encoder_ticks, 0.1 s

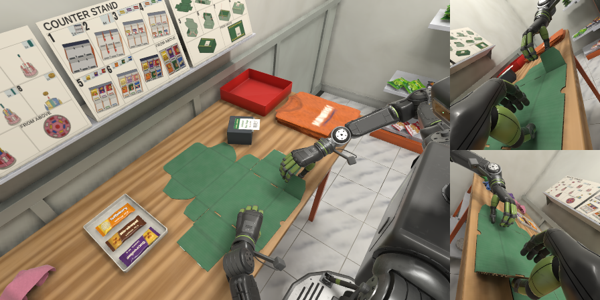R joints 55 74 -84 123 124 -11 -61, 388 -138 64, 23 44 -87, 40 77 49, 41, tips 15 18 124, 21 74 126, 4 74 126, -12 75 122, -28 77 109. L joints 10 42 -28 117 79 -44 -40, 396 75 27, 20 -45 -87, -35 80 -49, 33, tips 14 -26 123, 21 -74 125, 4 -74 125, -12 -75 122, -28 -77 109. Torso joints 379. Base. Camera 155 459 816, 49 -53 -70, -77 -64 -6
2677,2887,1091,3442,3455,1920,1353,41,15,18,124,21,74,126,4,74,126,-12,75,122,-28,77,109,2163,2520,1730,3381,2946,1546,1594,33,14,-26,123,21,-74,125,4,-74,125,-12,-75,122,-28,-77,109,379,0,0,2048

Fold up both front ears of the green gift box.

2777,2868,994,3459,3345,1952,1490,40,16,20,125,21,74,126,4,75,125,-12,75,122,-27,77,109,2159,2516,1726,3373,2948,1550,1584,42,15,-17,124,21,-74,126,4,-74,125,-12,-75,122,-28,-77,109,379,0,0,2048
